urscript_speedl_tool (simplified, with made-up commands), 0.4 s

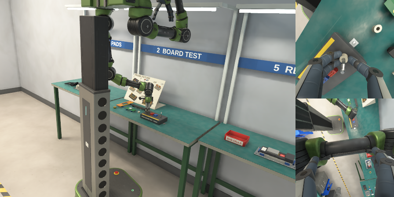R 95 -48 1479, 0 100 0, 79 0 62, 126, tips 0 -75 146, 12 74 147, -12 74 147. L 42 716 1777, 0 100 -5, 2 5 100, 13, tips 0 15 144, 12 -15 146, -12 -14 146. Base. Camera 1572, 2 32 95, 100 -6 0

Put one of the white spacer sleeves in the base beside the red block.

right: speedl(in_tool([0.000, 0.000, 0.000, 0.00, 0.00, 0.00]), a=5)
right: rq_move(0)
right: set_thumb([0.000, 0.000, 0.000])
right: set_index([0.000, 0.000, 0.000])
right: set_middle([0.000, 0.000, 0.000])
left: speedl(in_tool([0.000, 0.000, -0.017, 0.00, 0.00, 0.00]), a=5)
left: rq_move(203)
left: set_thumb([0.000, 0.013, 0.001])
left: set_index([0.000, -0.009, 0.000])
left: set_middle([0.000, -0.011, 0.000])
set_base([0.000, 0.000, 0.000])
